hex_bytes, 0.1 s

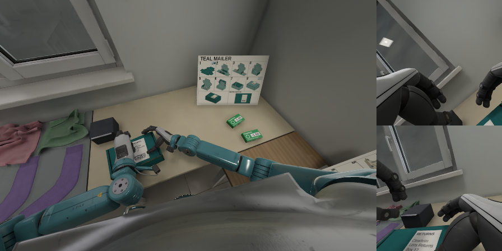R -195 533 272, -85 47 -22, -34 -17 93, 84, tips 15 -2 124, 22 97 125, 4 96 125. L -242 459 239, -28 76 58, 34 65 -68, 18, tips 16 -31 124, 21 -64 125, 4 -63 125. Base. Head -13 56. Camera 643, 0 83 56, 100 0 0

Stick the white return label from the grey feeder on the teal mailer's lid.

7E47E285A800800800200800800800800800800800800800800800800800800800D1D800800800800800800800800800800800800800800
